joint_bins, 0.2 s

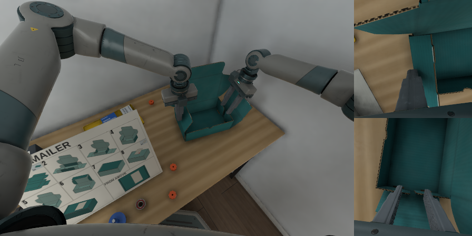R joints 76 35 -88 79 94 -77 -71, 660 -191 884, -11 24 -96, 92 39 -1, 47. L joints 95 17 -114 102 90 -67 106, 558 35 911, 0 0 -100, 39 -92 0, 0. Torso joints 766. Base. Head 5 53. Camera 126 6 1483, 60 5 -80, 9 -100 0

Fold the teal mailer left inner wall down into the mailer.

128 128 128 129 127 128 129 88 128 128 128 128 128 128 128 0 128 128 128 128 128 128
